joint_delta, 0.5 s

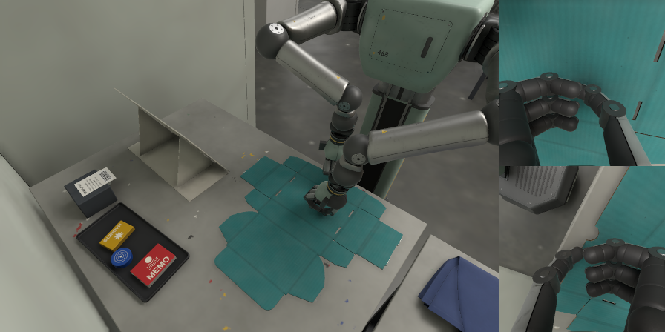R joints 90 14 -114 116 -69 -9 159, 370 -39 824, -1 -1 -100, 86 52 -1, 0, tips 0 -6 148, 23 11 108, 0 12 109, -23 11 108. L joints 88 16 -112 81 -59 10 64, 537 30 815, -8 -19 -98, 3 98 -20, 0, tips 0 -5 142, 23 -11 108, 0 -11 108, -23 -11 108. Torso joints 737. Base. Camera 1096 234 1583, -51 -48 -71, -66 75 -3

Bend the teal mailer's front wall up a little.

R530503511505493527502499t500521488i500500500m500501501r500500500 L491488491485500504497516t500528511i500500500m500500500r500500500 T498 B500500500
